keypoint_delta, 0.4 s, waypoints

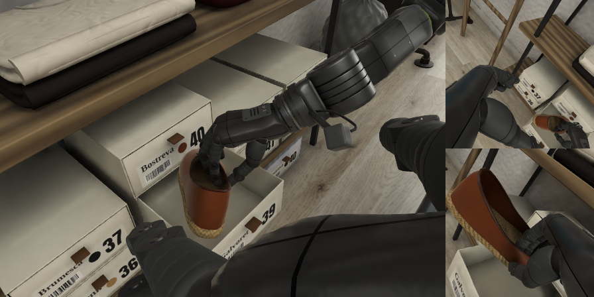R -23 377 350, -35 93 -10, -94 -35 4, 6, tips 15 33 124, 21 52 125, 4 55 125, -13 62 121, -28 52 109. L 18 106 87, -13 58 80, 92 -23 32, 96, tips 15 12 123, 21 -106 124, 4 -106 125, -13 -107 122, -28 -104 102. Camera 654, -4 67 74, 100 6 0

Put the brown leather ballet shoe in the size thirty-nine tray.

R497547526501498485512504486t500517494i499491497m500495497r501498500l500501500 L500500500501500500501500500
